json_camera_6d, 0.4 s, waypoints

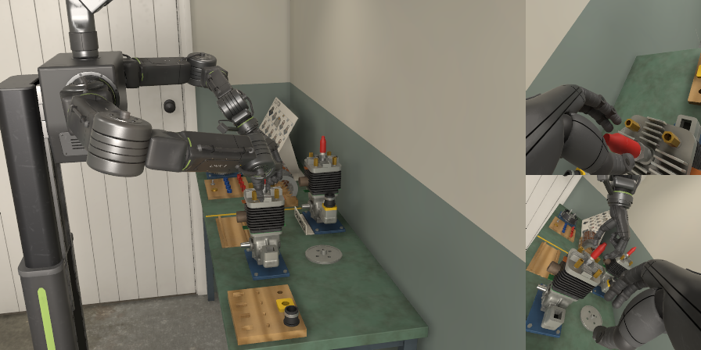R 1 39 1272, 7 79 61, 20 -61 77, 30, tips 13 18 104, 20 61 105, 5 61 105, -8 33 56, -18 33 50. L 3 -11 1497, 2 94 34, -91 -13 39, 35, tips 12 -16 104, 20 -63 105, 5 -63 105, -8 -33 56, -18 -33 50. Base. Camera 776, -2 -94 -34
{"right": {"position": [0.001, 0.039, 1.272], "rotation": [-0.978, -0.061, 0.200, 0.195, -0.608, 0.770], "gripper": 0.030, "thumb": [0.013, 0.018, 0.104], "index": [0.020, 0.061, 0.105], "middle": [0.005, 0.061, 0.105], "ring": [-0.008, 0.033, 0.056], "little": [-0.018, 0.033, 0.050]}, "left": {"position": [0.003, -0.011, 1.497], "rotation": [-0.414, 0.315, -0.854, -0.910, -0.128, 0.394], "gripper": 0.035, "thumb": [0.012, -0.016, 0.104], "index": [0.020, -0.063, 0.105], "middle": [0.005, -0.063, 0.105], "ring": [-0.008, -0.033, 0.056], "little": [-0.018, -0.033, 0.050]}, "base": [0.000, 0.000, 0.000]}

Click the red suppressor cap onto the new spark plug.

{"right": {"position": [0.001, 0.039, 1.272], "rotation": [-0.977, -0.061, 0.206, 0.200, -0.605, 0.770], "gripper": 0.030, "thumb": [0.012, 0.018, 0.104], "index": [0.020, 0.061, 0.105], "middle": [0.006, 0.060, 0.105], "ring": [-0.008, 0.034, 0.055], "little": [-0.018, 0.033, 0.050]}, "left": {"position": [0.003, -0.014, 1.500], "rotation": [-0.414, 0.314, -0.854, -0.910, -0.128, 0.394], "gripper": 0.034, "thumb": [0.012, -0.017, 0.104], "index": [0.020, -0.062, 0.105], "middle": [0.005, -0.062, 0.105], "ring": [-0.008, -0.034, 0.056], "little": [-0.018, -0.033, 0.050]}, "base": [0.000, 0.000, 0.000]}
